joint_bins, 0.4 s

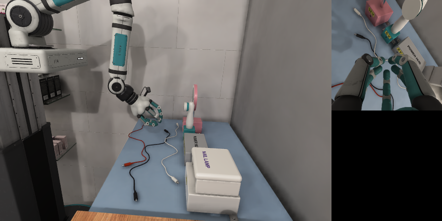R joints -9 56 131 -9 -54 104, 530 106 130, 68 23 -69, 13 -97 -20, 24, tips 0 -20 147, 19 -6 147, 12 16 147, -12 16 147, -19 -6 147. Torso joints 931. Base. Camera 610 -741 467, -4 95 -32, 100 6 4

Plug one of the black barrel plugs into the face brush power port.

145 132 107 57 149 122 38 128 128 128 128 128 128 128 128 128 128 128 128 128 128 128 128 128 128 128
